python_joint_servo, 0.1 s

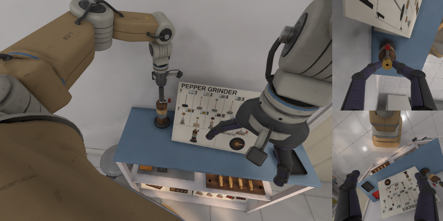R joints 123 -14 -89 87 -84 32 103, 283 30 406, 0 0 -100, 0 100 0, 126, tips 0 -74 146, 0 74 147. L joints 93 41 -110 65 -74 9 158, 456 415 202, 0 0 -100, -73 -68 0, 18, tips 0 17 146, 0 -18 146. Torso joints 624. Base. Head 41 49. Camera 76 54 710, 49 43 -76, 66 -75 0
right.servo_j([2.143, -0.249, -1.556, 1.520, -1.461, 0.553, 1.804])
right.gripper.move(0.126)
right.move_thumb(0.000, -0.074, 0.146)
right.move_index(0.000, 0.074, 0.147)
left.servo_j([1.619, 0.714, -1.915, 1.143, -1.294, 0.154, 2.763])
left.gripper.move(0.018)
left.move_thumb(0.000, 0.017, 0.146)
left.move_index(0.000, -0.018, 0.146)
torso.move(0.624)
base.move(0.000, 0.000, 0.000)
head.move(0.718, 0.856)

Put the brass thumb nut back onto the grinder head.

left.servo_j([1.618, 0.716, -1.914, 1.145, -1.293, 0.152, 2.763])
left.gripper.move(0.004)
left.move_thumb(0.000, 0.003, 0.140)
left.move_index(0.000, 0.005, 0.137)
